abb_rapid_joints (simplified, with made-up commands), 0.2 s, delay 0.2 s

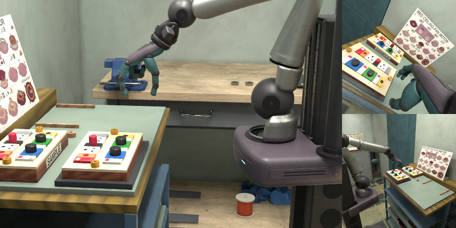R joints 20 -14 12 122 1 35 3, 421 -34 182, 0 0 -100, 98 -20 0, 60, tips 15 9 124, 24 84 125, 6 85 125, -10 40 66, -21 39 60. Torso joints 623. Base. Camera 509 1387 547, -12 -95 -29, -99 12 0
MoveAbsJ [20.3,-14.4,11.8,122.2,1.1,34.9,3.2], v10, fine, tool0;
g_MoveTo 60.5;
Set_thumb [15.1,8.9,124.1];
Set_index [24.2,84.0,125.0];
Set_middle [5.9,84.7,125.1];
Set_ring [-9.7,40.0,65.7];
Set_little [-21.1,39.4,59.7];
Set_torso [623.3];
Set_base [0.0,0.0,0.0];

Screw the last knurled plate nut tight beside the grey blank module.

Stop;
